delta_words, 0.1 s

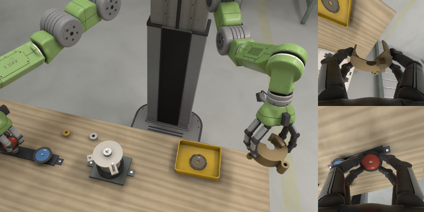R -473 790 467, -1 100 -1, -87 0 50, 34, tips 19 -24 146, 18 26 147, -18 27 147, -18 -28 147. L 334 662 387, 7 93 -37, 98 1 20, 80, tips 18 49 146, 18 -47 147, -18 -47 146, -18 49 147. Base. Camera 859, 3 78 62, 100 -3 0

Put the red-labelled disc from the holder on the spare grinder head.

R right 20 up 14 near 3 tipnear 4 ccw 1 tipleft 2 close 15t500509497i500485496m500484495r500517495 L right 0 tipaway 0 close 15t499469495i505551486m505550486r505447485 B500500500
